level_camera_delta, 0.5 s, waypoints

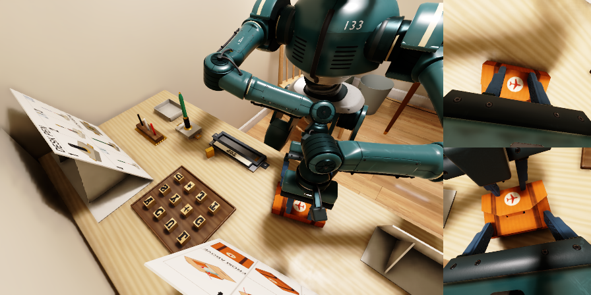R 185 529 337, -24 76 -61, -93 0 36, 96. L 160 527 264, -2 100 -6, -93 0 37, 42. Base. Camera 570, -5 72 69, 100 8 0

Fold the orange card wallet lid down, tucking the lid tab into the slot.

R498506500501500500500 L499502497500500500501
